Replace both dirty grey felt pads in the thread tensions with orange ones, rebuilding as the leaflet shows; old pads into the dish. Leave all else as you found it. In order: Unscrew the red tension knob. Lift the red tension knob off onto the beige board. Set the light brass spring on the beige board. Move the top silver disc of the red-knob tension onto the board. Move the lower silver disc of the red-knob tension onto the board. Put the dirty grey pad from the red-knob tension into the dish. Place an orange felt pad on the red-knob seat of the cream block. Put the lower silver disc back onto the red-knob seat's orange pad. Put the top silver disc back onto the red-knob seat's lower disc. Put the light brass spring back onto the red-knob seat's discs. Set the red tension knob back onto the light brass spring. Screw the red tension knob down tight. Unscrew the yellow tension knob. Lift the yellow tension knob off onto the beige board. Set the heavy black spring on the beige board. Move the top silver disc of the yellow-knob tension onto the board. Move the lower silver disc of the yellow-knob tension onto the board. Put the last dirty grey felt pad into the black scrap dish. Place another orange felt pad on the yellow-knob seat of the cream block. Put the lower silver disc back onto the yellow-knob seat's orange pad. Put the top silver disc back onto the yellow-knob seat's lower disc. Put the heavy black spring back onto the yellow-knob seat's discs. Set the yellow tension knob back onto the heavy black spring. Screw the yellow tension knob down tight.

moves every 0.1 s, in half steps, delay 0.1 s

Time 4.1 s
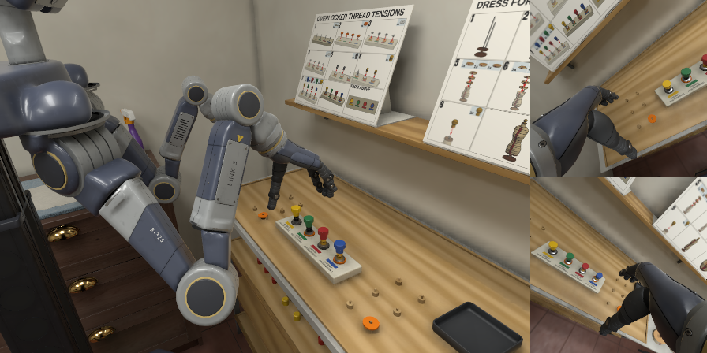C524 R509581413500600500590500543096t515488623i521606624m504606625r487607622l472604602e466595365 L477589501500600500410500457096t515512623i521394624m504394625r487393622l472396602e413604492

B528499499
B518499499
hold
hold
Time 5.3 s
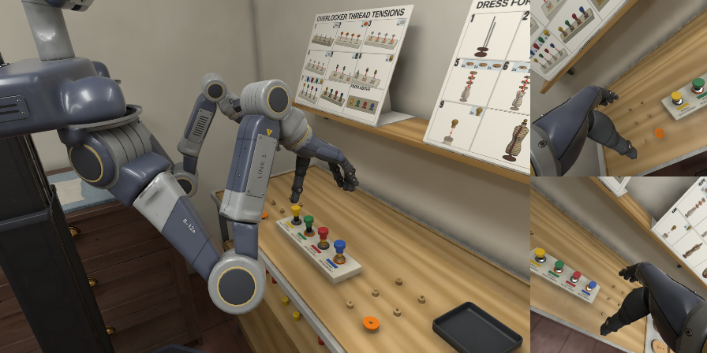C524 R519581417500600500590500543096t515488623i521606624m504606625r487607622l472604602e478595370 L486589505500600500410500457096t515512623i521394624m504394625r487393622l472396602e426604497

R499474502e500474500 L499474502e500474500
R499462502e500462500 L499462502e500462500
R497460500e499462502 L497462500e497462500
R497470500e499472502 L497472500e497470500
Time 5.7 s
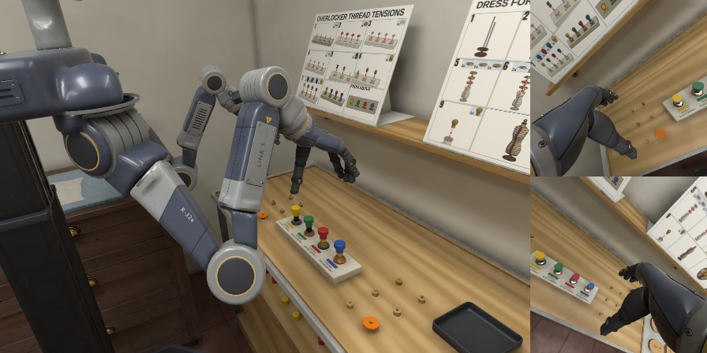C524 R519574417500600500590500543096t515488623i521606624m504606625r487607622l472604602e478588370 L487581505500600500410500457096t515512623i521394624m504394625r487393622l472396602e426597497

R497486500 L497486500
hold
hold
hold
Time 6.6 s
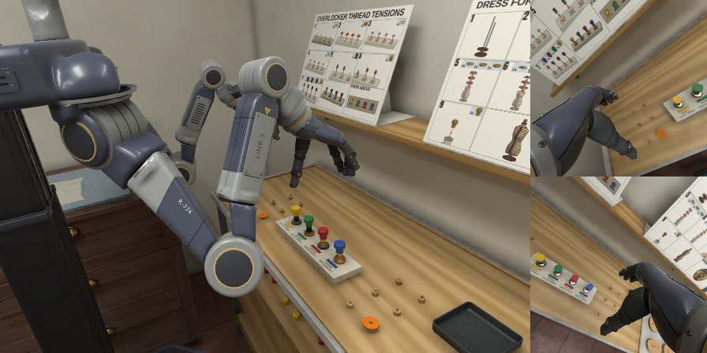C524 R519572417500600500590500543096t515488623i521606624m504602625r487606622l472604602e478586370 L486580505500600500410500457096t515512623i521394624m504394625r487393622l472396602e426595497

Ri495500500m502449457r502437457l507439486
Rm501471460r502457447l507445457
Rm501491478r502485460l504473453
Rr501498486l501496471
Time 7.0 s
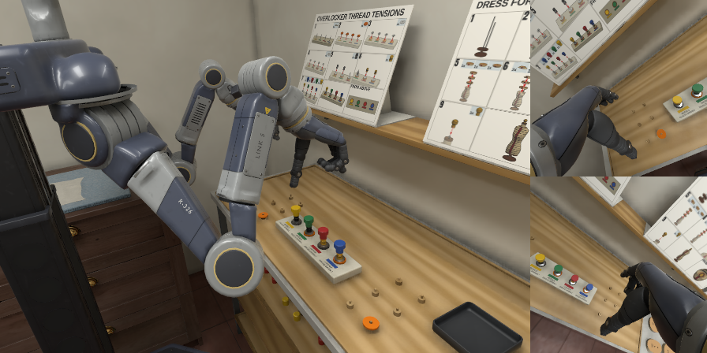C524 R519572417500600500590500543072t515488623i515605624m506544580r490540572l479538570e478586370 L486580505500600500410500457096t515512623i521394624m504394625r487393622l472396602e426595497

Rm500500494r500500498l500501493
Rm500500495r500500497l500500497
Rr500500498l500500498
Rr500500498
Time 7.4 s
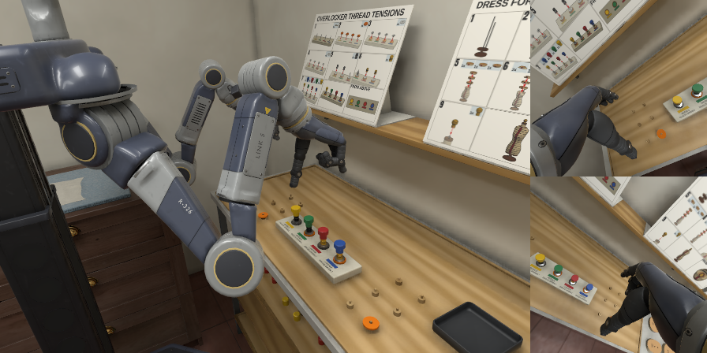C524 R519572417500600500590500543072t515488623i515605624m506543574r490540567l479539560e478586370 L486580505500600500410500457096t515512623i521394624m504394625r487393622l472396602e426595497

Rr500500499
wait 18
R500512513500504500500t500507502i500487502e497500495 L481504516505500488500
R501528527500508500500t500512502i500483502e491506492 L463510531511500478500
R503548539500510500500t500511501i500484501e479520506 L448516545514500472500
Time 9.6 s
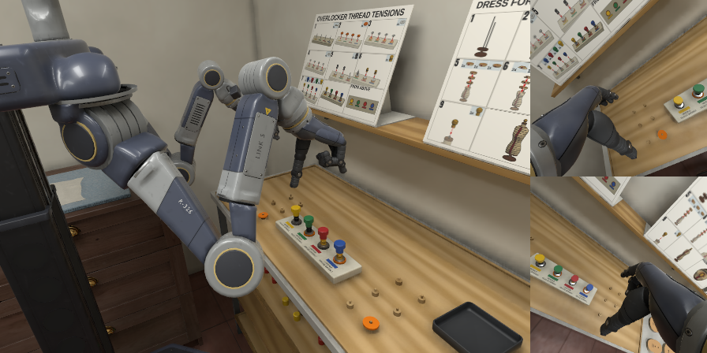C524 R520573418500600500591500542069t515489623i515603624m506543574r490540567l479539560e477586369 L485580506503600502410504457096t515512623i521394624m504394625r487393622l472396602e423597497

R505566549500510500500t500511500i500489500e470532519 L436520556513500469500
R507576556498510499500t500509500i500489500 L431524562515500468500
R507580556500512497500t500510500i500489500 L431524562516500466500
R508582555501512498500t500510500i500494500 L431524562516500466500
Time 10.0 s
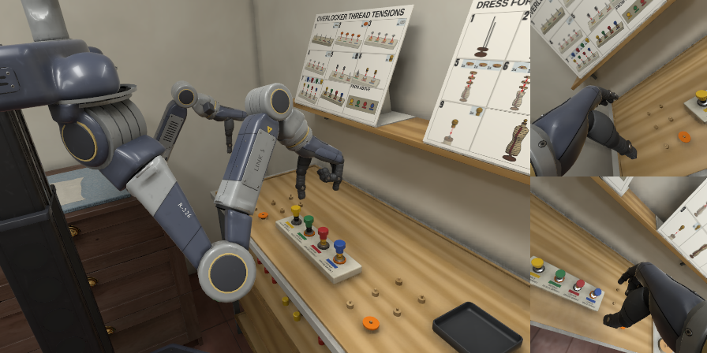C524 R521587428499600500594501535045t515503625i515583626m506543574r490540567l479539560e472592373 L473584518526596512413529459096t515512623i521394624m504394625r487393622l472396602e397608493

R508582552501512498500t500509500i500495500 L431524562515500471500
R508582552501512498500t500509500i500497500 L433522566509500481500
R508580549500512500500t500502499i500494499r500501499 L434522567
R509566539498512499500t501519496i502477494m500500498r500501498l500501498 L437522567
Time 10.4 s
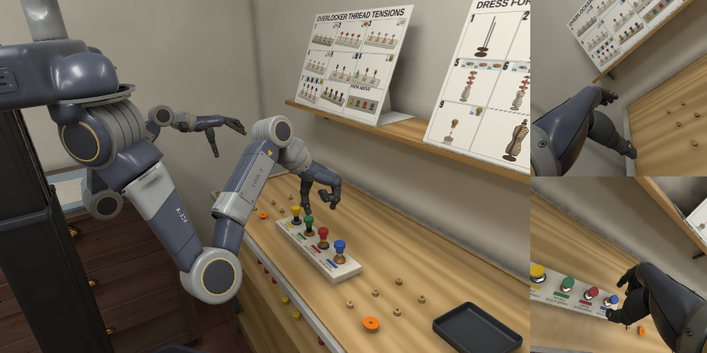C524 R523606440499600500597500526030t515515625i515576626m506543574r490540567l479539560e464599379 L459589533545587521421550463096t515512623i521394624m504394625r487393622l472396602e370607476

R505546525500510497500t500501500i500498500m500501500r500501500l501500500 L440522564
R500526513501506498500t501518497i502487497m500500499r500500499l500500499 L443520557
R499510504t500494502i499513503m500500502r500500501l500500501 L450516546
R499502502500502500500t500495501m500500501 L464510535
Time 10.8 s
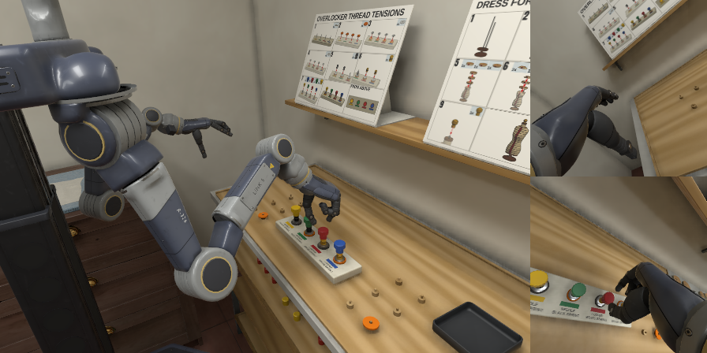C524 R525617447500600500598500519015t516524624i516565624m506544573r490541566l479539559e461601382 L446594547545587521422550463096t515512623i521394624m504394625r487393622l472396602e372607473

Rt499491501 L478506523
Ri499504500 L488504511
hold
hold
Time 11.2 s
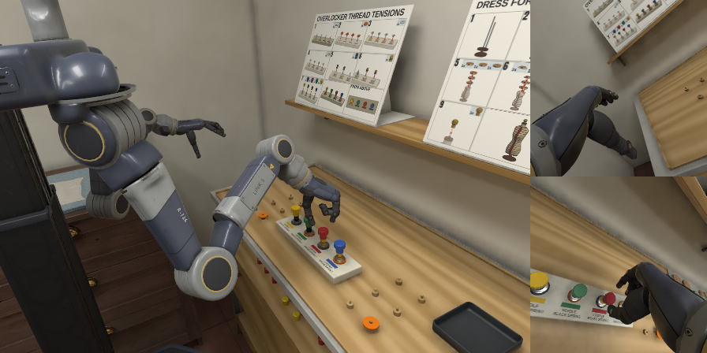C524 R525618447500600500598500518024t515520624i515574626m506544574r490541566l478539559e461601382 L440596553545587521422550463096t515512623i521394624m504394625r487393622l472396602e376608475

hold
R498500499 L498498499
hold
R498506499500506500500
R498516499501514498500
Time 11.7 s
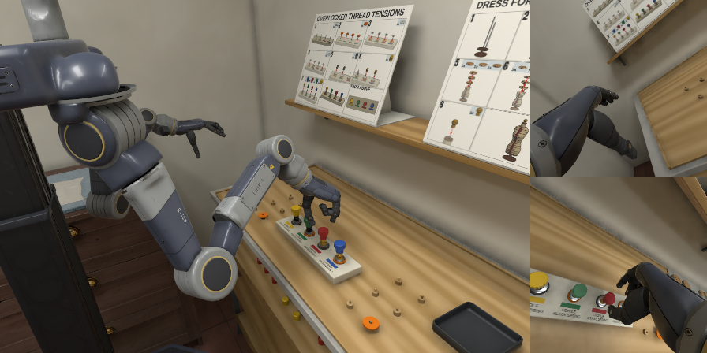C524 R525618447500600500599500516024t515520624i515574625m506544574r490541566l478539559e461601383 L440596553545587521422550463096t515512623i521394624m504394625r487393622l472396602e376608475

R498524499501524498500
R498528499500532500500
R498524499500536500500
R497514500500538500500
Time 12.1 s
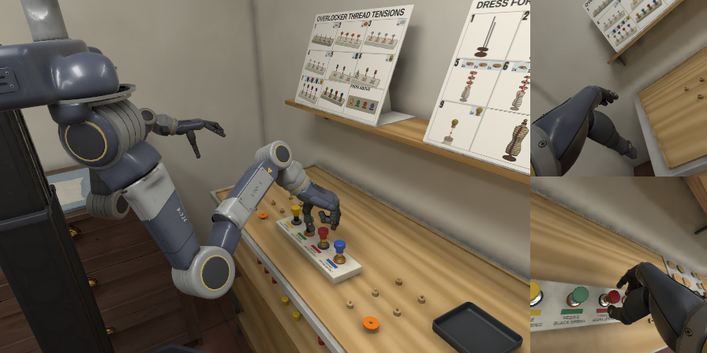C524 R525624447500600500600500494024t515520624i515574625m506544574r490541566l478539559e460602386 L440596553545587521422550463096t515512623i521394624m504394625r487393622l472396602e376608475

R498506499500550500500
R498502499500570500500
R498500499500582500500
R500498500500586500500e546468563
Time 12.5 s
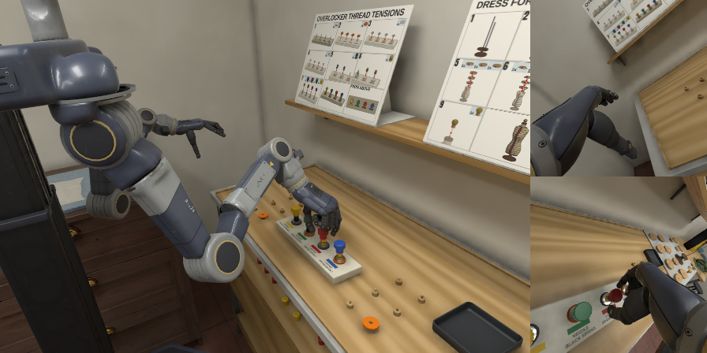C524 R525625447500600500585500447024t515520624i515574625m506544574r490541566l478539559e466599395 L440596553545587521422550463096t515512623i521394624m504394625r487393622l472396602e376608475

R500496500500574500500
R499496502500548500500e509486548
R499496502500530500500e474506554
R498498499500524500500e459512560
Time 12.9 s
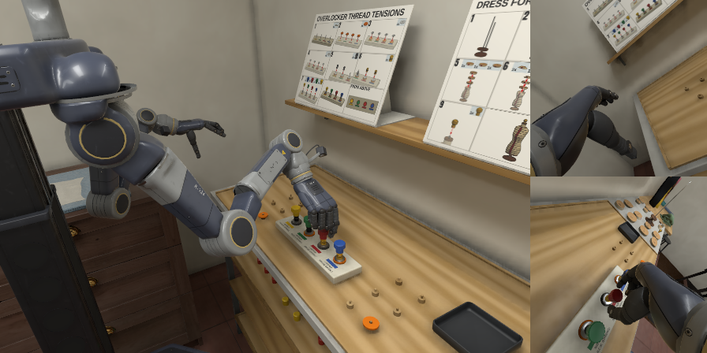C524 R525624447500600501555500417024t515520624i515574625m506544574r490541566l478539559e468596408 L440596553545587521422550463096t515512623i521394624m504394625r487393622l472396602e376608475

R497502497500522500500e462506557
R498500496498524499500e470498550
R500500497498524499500e478492547
R500500497500528500500e481488552
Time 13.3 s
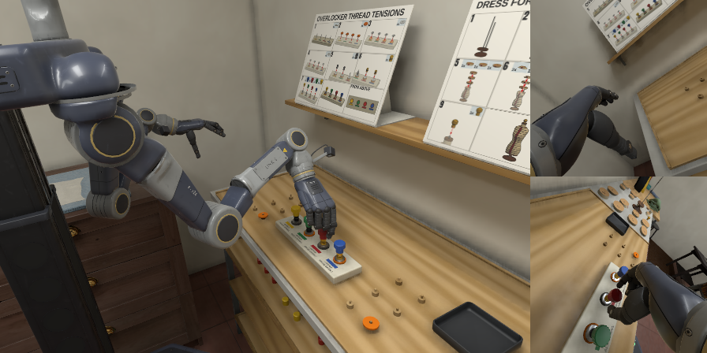C524 R525625447500600500539500408024t515520624i515574625m506544574r490541566l478539559e461596419 L440596553545587521422550463096t515512623i521394624m504394625r487393622l472396602e376608475

R500498497500540500500e481476568
R498498499500550500500e486462578
R498500499500554500500e494452574
R498500499500554500500e503446564
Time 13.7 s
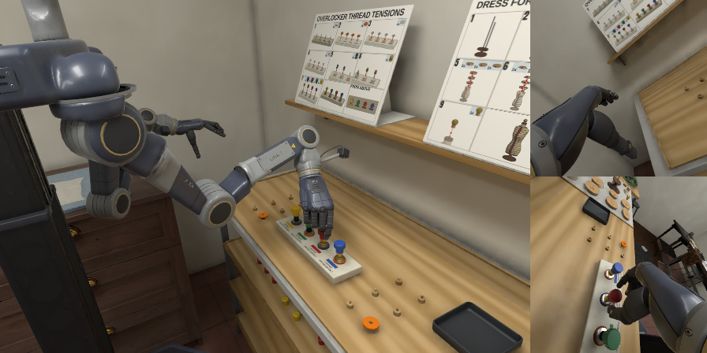C524 R525625447500600500510500400024t515520624i515574625m506544574r490541566l478539559e458591431 L440596553545587521422550463096t515512623i521394624m504394625r487393622l472396602e376608475

R498500499500548500500e512448550
R497500497500528500500
hold
R500498497500502500500
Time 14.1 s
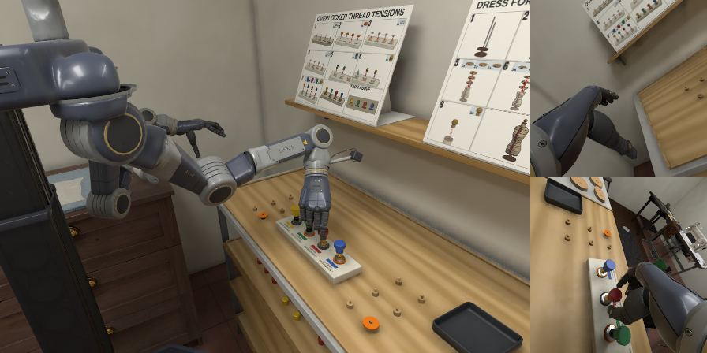C524 R524625447500600500482500402024t515520624i515574625m506544574r490541566l478539559e459582441 L440596553545587521422550463096t515512623i521394624m504394625r487393622l472396602e376608475

hold
hold
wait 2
R497498497
R497498495
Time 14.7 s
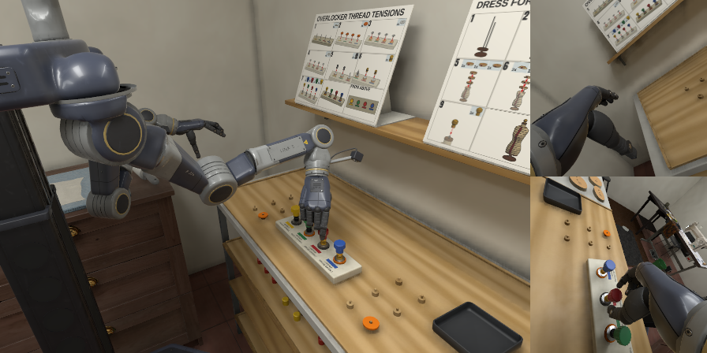C524 R525625447500600500481500402024t515520624i515574625m506544574r490541566l478539559e459582441 L440596553545587521422550463096t515512623i521394624m504394625r487393622l472396602e376608475

hold
hold
hold
R498498499500498500500t500504500i500495500e496494507
R500498497500496500500e492494509
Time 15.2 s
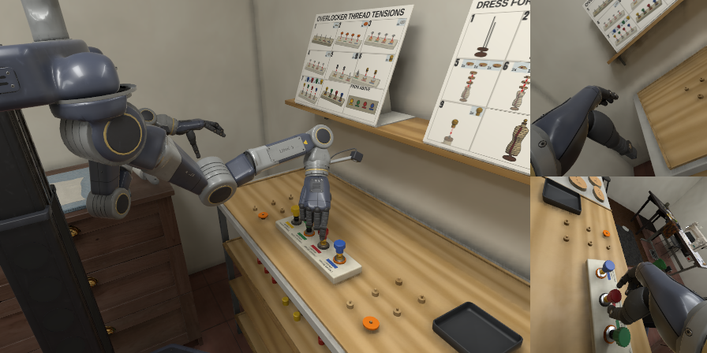C524 R524625447500600500482500402024t515520624i515574625m506544574r490541566l478539559e459582442 L440596553545587521422550463096t515512623i521394624m504394625r487393622l472396602e376608475

R500498497500494500500t500504500i500495500e492498506
Rt500504500i500495500e493498505
R498500499500496500500i500495500
R498500499501496498500t500503500i500495500
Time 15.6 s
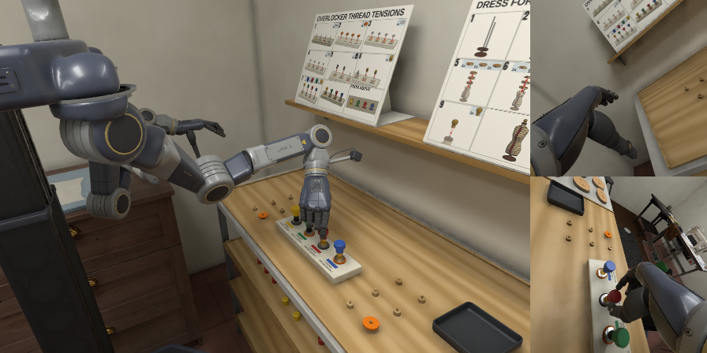C524 R524625446499600500485500401017t515524624i515569625m506544574r490541566l478539559e458582443 L440596553545587521422550463096t515512623i521394624m504394625r487393622l472396602e376608475

R498500499500496500500t500503500i500495500
R498498499500492500500i500496499
R498498499500484500500t500509498i501490497m500500498r500500498l501500498
R498500499500470500500t501515496i502484495m500500497r500500497
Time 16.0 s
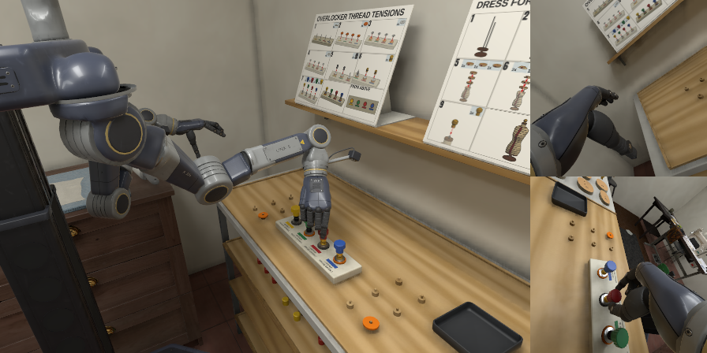C524 R524625447500600500489500401014t515526624i515566626m506544574r490541566l478539559e456582442 L440596553545587521422550463096t515512623i521394624m504394625r487393622l472396602e376608475

R498500499500446500500t501516495i503483494m500500497l501500497
R500500497501424498500t500517495i503482494m500500497r500500497
R500500497501406498500t499511497i502487496m500500497r500500497l500500498
R498500499500396500500t499506499i501492498m500500497r500500497l500500498
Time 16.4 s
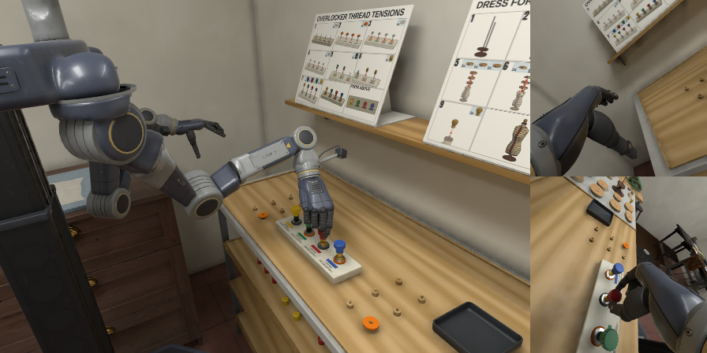C524 R524625446500600500528500404012t516528624i515565625m506544571r490540563l479540557e449591437 L440596553545587521422550463096t515512623i521394624m504394625r487393622l472396602e376608475

R498500499500392500500m500500497r500500497l500500498
R498500499500392500500t499508498i502489497m500500497r500500497l500501498
R497500500500392500500t499511498i502488497m500500497l500501498
R497500500500392500500t499512497i502486496m500500497r500501497l500501498
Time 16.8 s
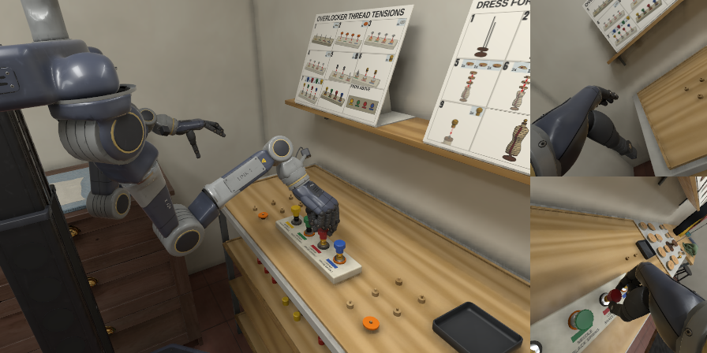C524 R525625446500600500593500464012t516528624i515566625m506544567r490540559l479540554e437605416 L440596553545587521422550463096t515512623i521394624m504394625r487393622l472396602e376608475

R496500499500394500500t500513496i503484495m500500497l500501498
R497500497502398501500t500515496i503481494m500501498
R497500497502398501500i503480494m500501498r499501499l500501499
R496500499502396501500
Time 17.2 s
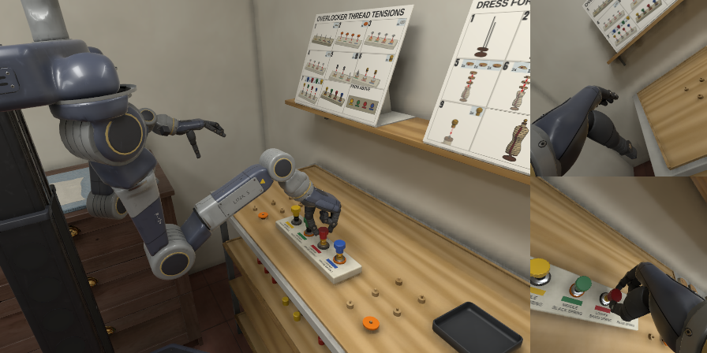C524 R525625446500600499594501533011t515529624i515566626m506544564r490541557l478541552e437607409 L440596553545587521422550463096t515512623i521394624m504394625r487393622l472396602e376608475

R496502499502396501500i503481494r499502499
R497502497502394501500
R497502497500392503500
R497502497500390503500
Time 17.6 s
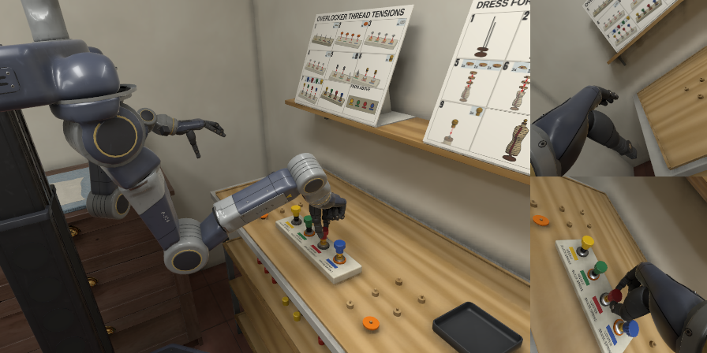C524 R525625447501600500542500591012t514529624i515566625m506545562r490543556l478542551e448604411 L440596553545587521422550463096t515512623i521394624m504394625r487393622l472396602e376608475

R496500499500390503500
R497500497499394502500
R497500497500412500500t504516495e567454508
R497500497502436501500
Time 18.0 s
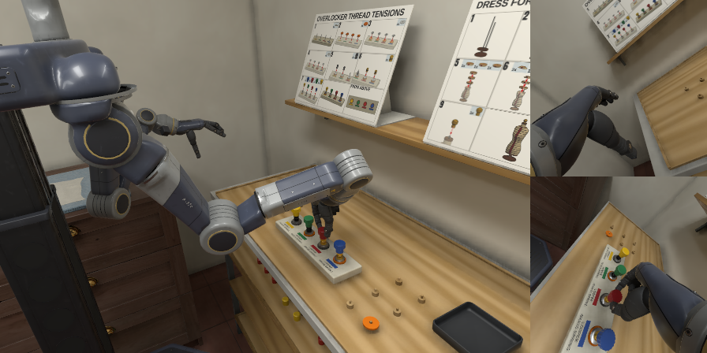C524 R525625447500600500461501592012t513528624i515565625m506545562r490543556l478542551e467595413 L440596553545587521422550463096t515512623i521394624m504394625r487393622l472396602e376608475

R497500497500448500500e541474486
R497500497500452500500e544476461
R497500497500450500500e549468452
R497500497500444500500e554458459
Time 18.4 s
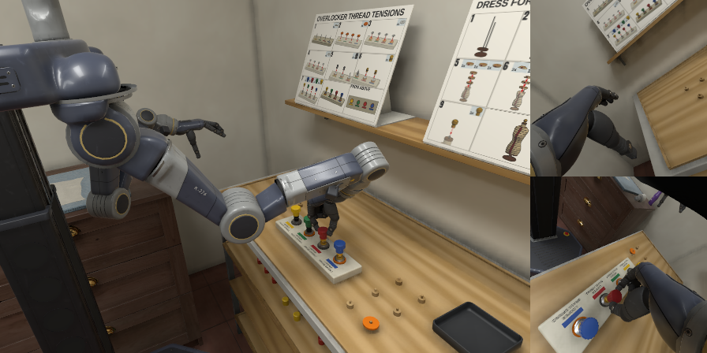C524 R525625447500600500425500566012t514527624i515564625m506545562r489543556l478542551e477588410 L440596553545587521422550463096t515512623i521394624m504394625r487393622l472396602e376608475

R497500497500452500500e545460473
R498500496500476500500
hold
hold
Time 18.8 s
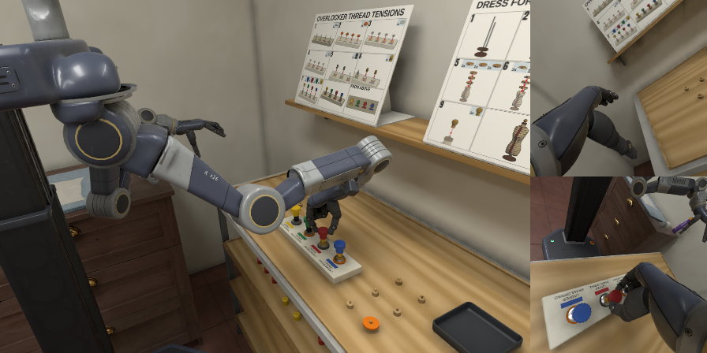C524 R525625447500600500407500538012t514527624i515564625m506545562r490543556l478542551e486581404 L440596553545587521422550463096t515512623i521394624m504394625r487393622l472396602e376608475

R498498499500500500500
hold
hold
hold
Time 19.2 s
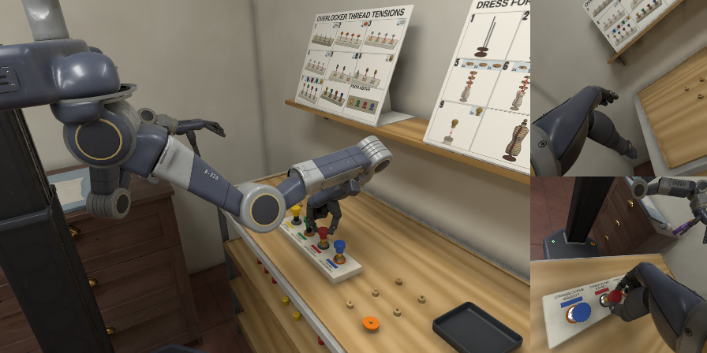C524 R525625447500600500407500537012t514527624i515564625m506545562r489543556l478542551e486581404 L440596553545587521422550463096t515512623i521394624m504394625r487393622l472396602e376608475

R497500497500504500500t502515496i502485496
R498500496500506500500t501507498i501493498
Rt500499500i500501500
R497500497498504499500t501498500i500502500
Rt501497500i500503500
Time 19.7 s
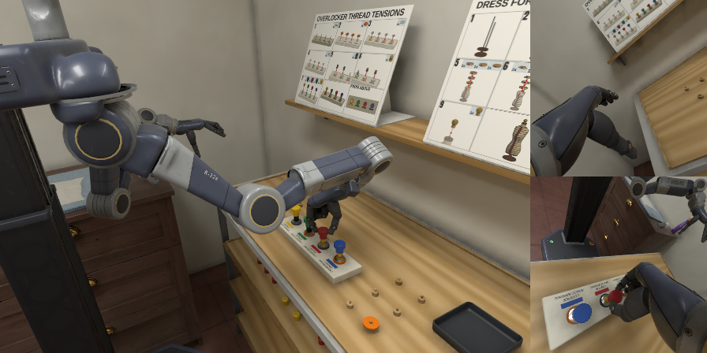C524 R525625447499600500408499539014t513527624i515565625m506545562r490543556l478542551e486581404 L440596553545587521422550463096t515512623i521394624m504394625r487393622l472396602e376608475

Rt501497500i500504500
Rt501496500i500505500m500499504r500499502l500499501
Rm500499506r500498506l501498505
R499498502r500499504l500499503
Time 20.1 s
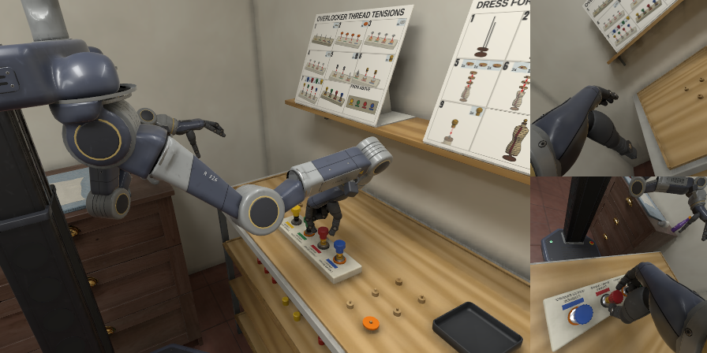C524 R524625446500600500408500540020t514522624i515571625m506544564r490542557l478541552e485582404 L440596553545587521422550463096t515512623i521394624m504394625r487393622l472396602e376608475

R499498504i500501500m500500506r500499503l501498505
Rm500500506r501498504l501499504
Rm500500502l501499504
Rm500500502r500499503
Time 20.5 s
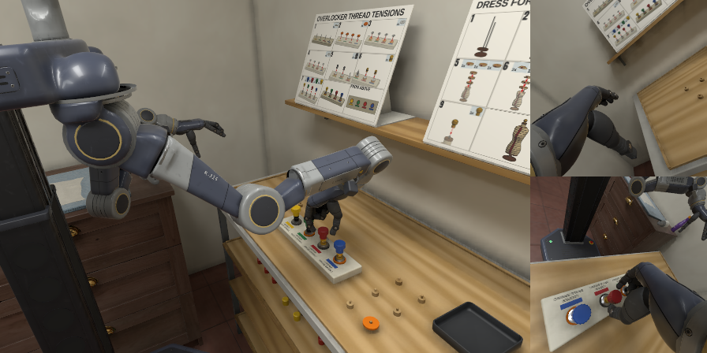C524 R524625447500600500408500540022t515521624i515572625m506544571r490540562l479539557e485581404 L440596553545587521422550463096t515512623i521394624m504394625r487393622l472396602e376608475

Rm500500502r500500502
R498498499500522500500l500500501
R498498499500564500500r500501501
R497500497501592498500
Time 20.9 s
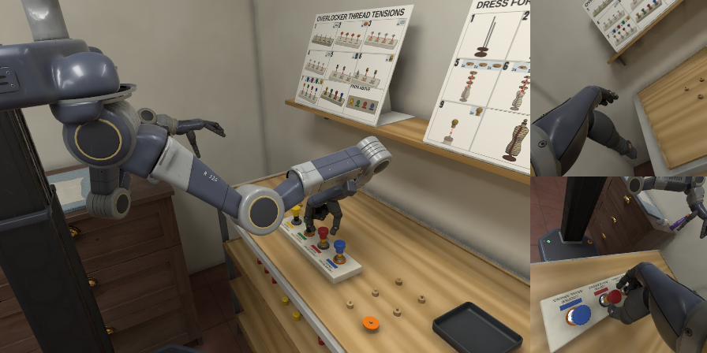C524 R525625447500600500415500553022t515521624i515572625m506543574r490539565l479539559e482586402 L440596553545587521422550463096t515512623i521394624m504394625r487393622l472396602e376608475

R497500497501600498500
R498498499500600500500
R498498499500600500500
R498500499500600500500
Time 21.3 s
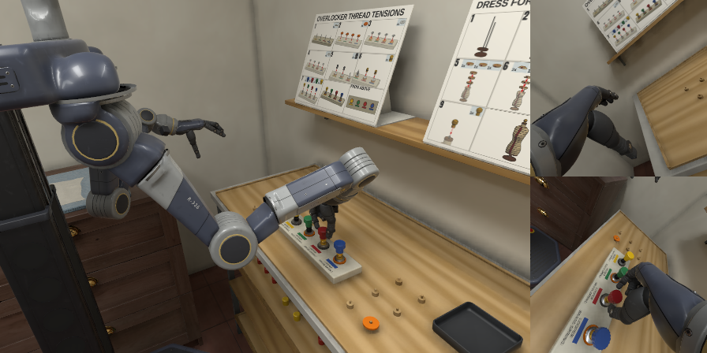C524 R525625447500600500475500597022t515521624i515572625m506544574r490540566l479539560e465599398 L440596553545587521422550463096t515512623i521394624m504394625r487393622l472396602e376608475

R497500500500600500500
R497498500500600500500
R499498502500600500500
R499500502500600500500
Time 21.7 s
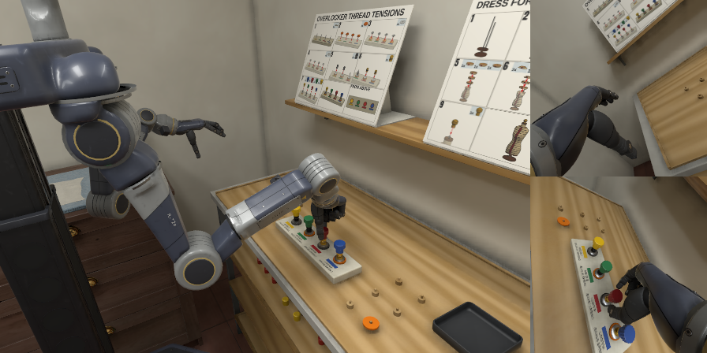C524 R525625447500600500542500591022t515521624i515572625m506544574r490540566l479539560e452605397 L440596553545587521422550463096t515512623i521394624m504394625r487393622l472396602e376608475

R497500500500600500500
R497500500498600499500
R499500502498600499500
R499500502500600500500
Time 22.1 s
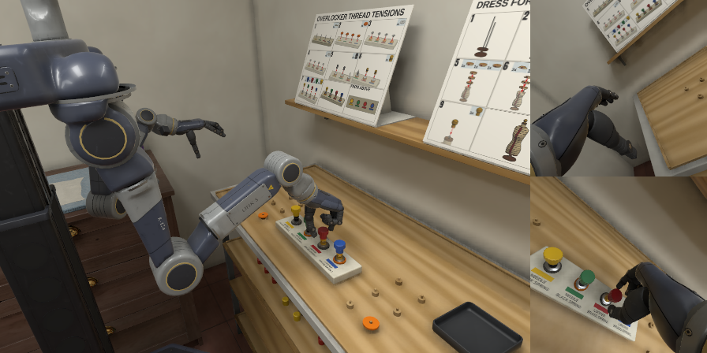C524 R524625447500600500596500527022t515521624i515572625m506544574r490540566l479539560e443607399 L440596553545587521422550463096t515512623i521394624m504394625r487393622l472396602e376608475

R499500502499600502500
R499500502497600500500
R499498502497600500500
R499498502499602502500
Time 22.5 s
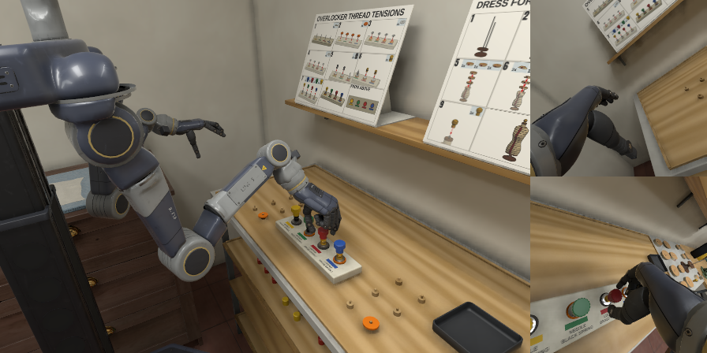C524 R525625447500600501588500453022t515521624i515572625m506544574r490540566l479539560e451604409 L440596553545587521422550463096t515512623i521394624m504394625r487393622l472396602e376608475

R499498502499602502500
R497498500499590502500
R498496499499572502500e518458571
R500498497499562502500e498456582
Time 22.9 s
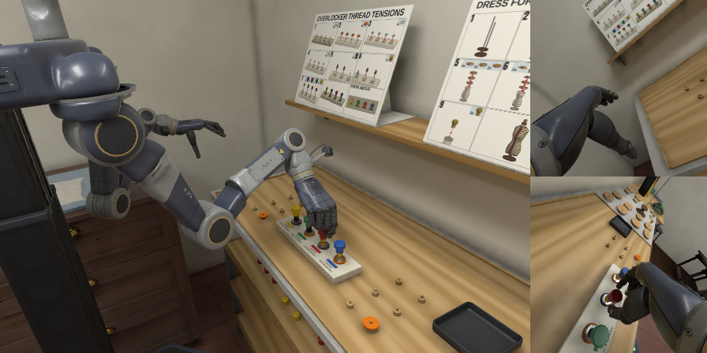C524 R525625447501600500535500406022t515521624i515572625m506544574r490540566l479539560e458595425 L440596553545587521422550463096t515512623i521394624m504394625r487393622l472396602e376608475

R496500499499558502500e493450581
R497500500500556500500e502444571
R497500500500552500500e511442557
R497500500500532500500
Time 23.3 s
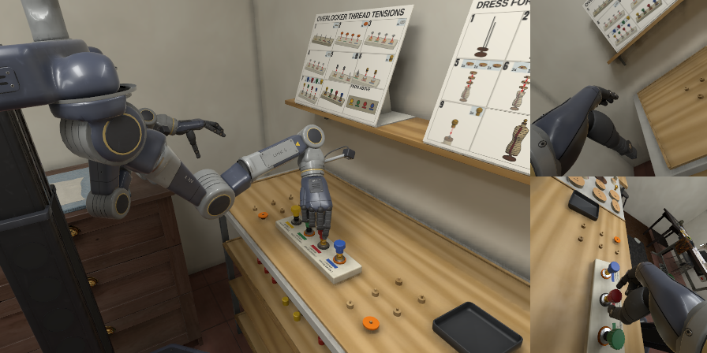C524 R525625447500600500496500400022t515521624i515572625m506544574r490540566l479539560e458586438 L440596553545587521422550463096t515512623i521394624m504394625r487393622l472396602e376608475

R498498499
R498498496500502500500
hold
Rt500503500i500496500
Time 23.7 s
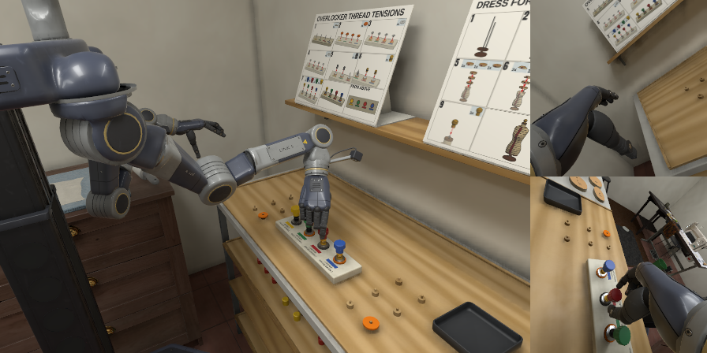C524 R524625447500600500481500402022t515521624i515572625m506544574r490540566l479539560e459582441 L440596553545587521422550463096t515512623i521394624m504394625r487393622l472396602e376608475

R500498497500498500500t500504500i500495500
R500498497500496500500t500504500i500495500
R498498499500494500500t500503500i500495500
Rt500503500i500495500
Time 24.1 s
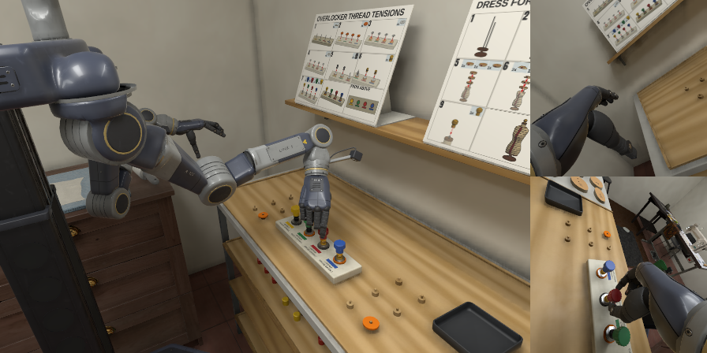C524 R525624447500600500483500401016t515525624i515568626m506544574r490540566l479539560e459582441 L440596553545587521422550463096t515512623i521394624m504394625r487393622l472396602e376608475

R498500499500496500500t500503501i500499500
R498500499500494500500t500503500
Rt500504500
R498500499500494500500t500504499i501491498l500500499
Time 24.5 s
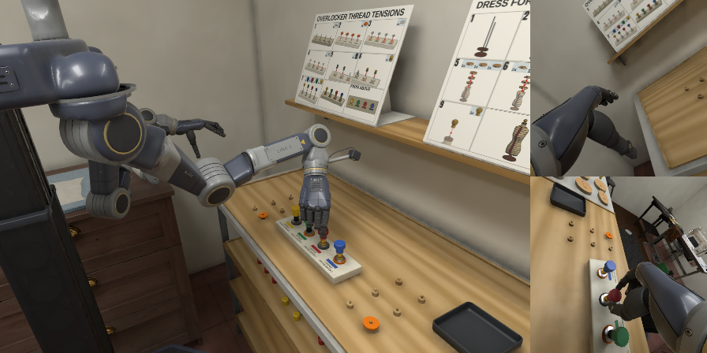C524 R524624447500600500487500401014t515527625i515568626m506544574r490540566l479539560e458583441 L440596553545587521422550463096t515512623i521394624m504394625r487393622l472396602e376608475

R500500497500484500500t501508498i502486497m500500497r500500497l501500497
R500500497500470500500t500506498i501488497
R498498499503446500500t500508498i501489497m500500497r500500497
R500500500503422500500t500510498i502487497m500500497r500500497l501500497
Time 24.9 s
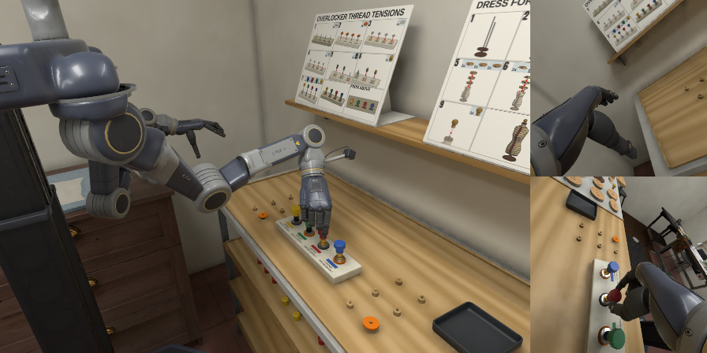C524 R525624447500600500505500400012t515528624i515566626m507544572r490540563l479539557e456585439 L440596553545587521422550463096t515512623i521394624m504394625r487393622l472396602e376608475

R500500500500406500500t500508498i502489497m500500497
R499500502500396500500t501510498i502488497m500500497r500500497e444558436
R499500502500392500500t501511497i502485496m500500497r500500497l500500498
R500500500500392500500t501509498i502487497m500500497l500500498
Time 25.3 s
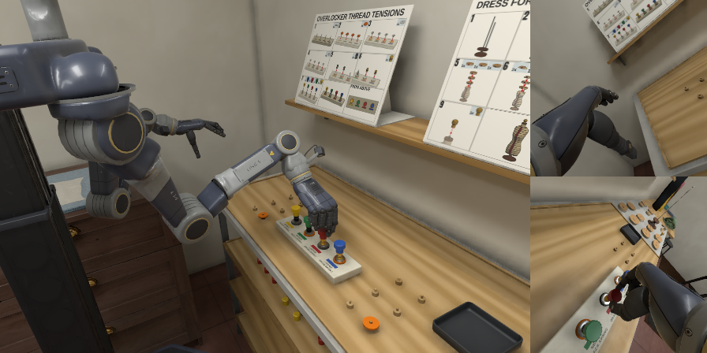C524 R525624447499600500571501429012t515528624i515566626m507544568r491540560l480539555e444598428 L440596553545587521422550463096t515512623i521394624m504394625r487393622l472396602e376608475

R497500500501392498500t501511497i503485496m500500497r500501498
R497500500501392498500t501513496i502484495m500500497r499501498l500501498
R497500500500394500500t501511497i502485496
R497500500500398500500t502514496i503483495m500501498r499501499
